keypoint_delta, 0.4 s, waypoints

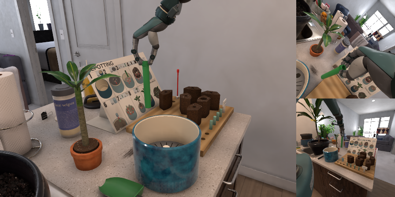R -11 136 697, 0 100 0, -94 -1 33, 15, tips 15 33 124, 24 62 125, 7 63 125. Base. Camera 1358, -1 36 93, 100 3 0

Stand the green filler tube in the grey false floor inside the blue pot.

R500496402490501507516501492t501508498i499496499m499493497 B500500500
